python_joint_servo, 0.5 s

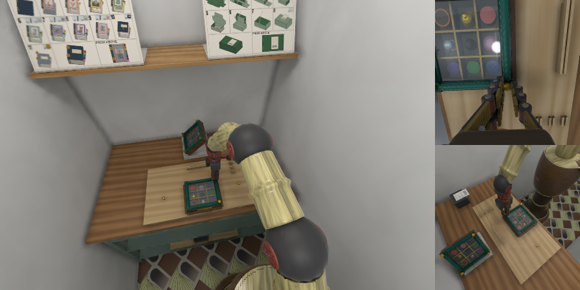R joints -26 38 25 78 0 39 -82, 619 287 90, 0 0 -100, 95 30 0, 13. Torso joints 338. Base. Camera 60 207 988, 67 8 -74, 12 -99 0
arm.servo_j([-0.450, 0.663, 0.443, 1.358, 0.008, 0.673, -1.437])
arm.gripper.move(0.013)
torso.move(0.338)
base.move(0.000, 0.000, 0.000)

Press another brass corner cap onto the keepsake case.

arm.servo_j([-0.449, 0.658, 0.440, 1.359, 0.005, 0.679, -1.436])
arm.gripper.move(0.000)
